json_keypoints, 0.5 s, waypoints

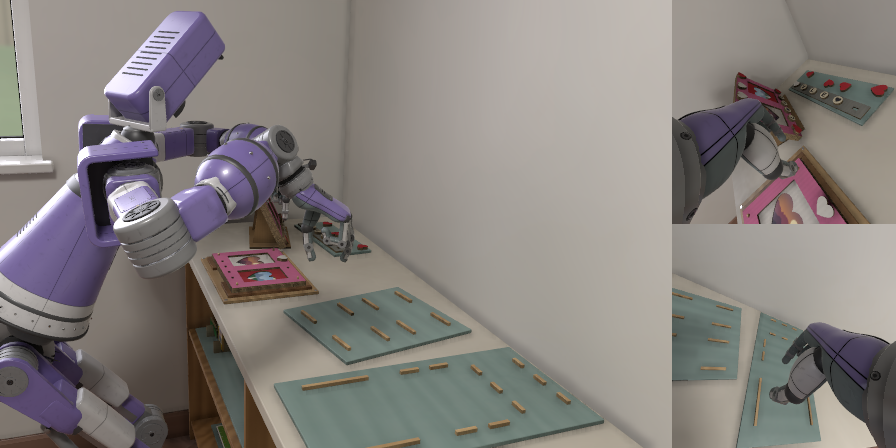R 401 -360 253, 0 0 -100, 94 -34 0, 27, tips 15 18 125, 15 76 126, 6 43 74, -10 40 66. L 511 287 146, 1 0 -100, -24 -97 0, 23, tips 15 -20 124, 15 -73 125, 6 -44 74, -10 -41 66. Base. Camera -13 -1449 661, 35 89 -29, 93 -35 4
{"right": {"points": [400.7, -359.5, 372.5, 378.4, -351.7, 252.5, 422.9, -367.7, 252.5], "thumb": [14.8, 17.5, 124.8], "index": [15.4, 76.3, 125.7], "middle": [6.4, 43.3, 74.4], "ring": [-9.8, 40.2, 65.8]}, "left": {"points": [510.0, 287.3, 266.0, 506.2, 266.1, 146.0, 516.4, 308.0, 146.0], "thumb": [15.1, -20.4, 124.3], "index": [14.9, -73.3, 125.2], "middle": [5.9, -43.8, 73.8], "ring": [-10.1, -40.7, 65.9]}, "base": [0.0, 0.0, 0.000]}

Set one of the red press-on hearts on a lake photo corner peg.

{"right": {"points": [400.8, -359.6, 372.1, 378.3, -351.7, 252.1, 422.9, -367.7, 252.1], "thumb": [14.7, 17.7, 124.8], "index": [15.4, 76.2, 125.7], "middle": [5.7, 43.3, 74.0]}, "left": {"points": [539.5, 372.3, 302.9, 542.2, 350.8, 182.9, 536.0, 393.8, 183.0], "thumb": [14.9, -19.7, 124.0], "index": [14.6, -73.4, 125.2], "middle": [6.3, -43.9, 73.4], "ring": [-10.1, -40.7, 65.4]}, "base": [-0.2, 0.1, 0.000]}
